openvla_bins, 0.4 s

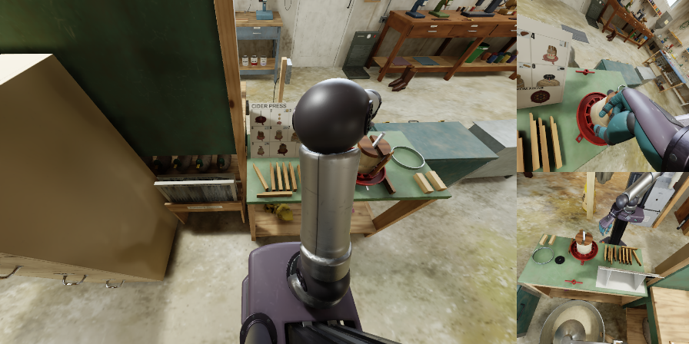R 373 -144 716, -1 61 79, 69 -57 44, 8, tips 15 30 124, 16 63 125, 6 43 74, -10 40 66, -21 39 60. Base. Camera 773, 0 -59 -81

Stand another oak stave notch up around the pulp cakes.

98 135 150 130 75 58 21 128 128 128 128 128 128 128 128 128 128 128 128 128 128 128 128 128 128
